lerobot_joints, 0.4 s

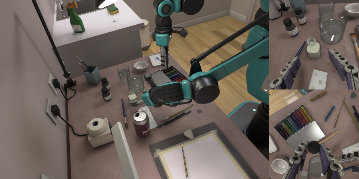R joints 25 21 124 0 90 -147, 484 -393 910, 0 0 -100, 85 53 0, 28. L joints -30 69 120 45 64 -66, 667 -373 818, 6 -76 -64, -100 -9 1, 72. Torso joints 75. Camera 948 117 1408, -35 -64 -69, -80 59 -14
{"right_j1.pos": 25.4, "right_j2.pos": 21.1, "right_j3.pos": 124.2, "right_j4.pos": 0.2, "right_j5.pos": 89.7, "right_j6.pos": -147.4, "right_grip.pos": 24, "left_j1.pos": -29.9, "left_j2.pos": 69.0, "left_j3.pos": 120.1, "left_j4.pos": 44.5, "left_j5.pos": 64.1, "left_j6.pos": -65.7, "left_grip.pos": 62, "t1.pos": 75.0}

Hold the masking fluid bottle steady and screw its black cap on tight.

{"right_j1.pos": 25.4, "right_j2.pos": 21.2, "right_j3.pos": 124.2, "right_j4.pos": 0.3, "right_j5.pos": 89.9, "right_j6.pos": -147.4, "right_grip.pos": 1, "left_j1.pos": -30.1, "left_j2.pos": 69.1, "left_j3.pos": 120.3, "left_j4.pos": 44.4, "left_j5.pos": 63.6, "left_j6.pos": -65.7, "left_grip.pos": 62, "t1.pos": 75.0}
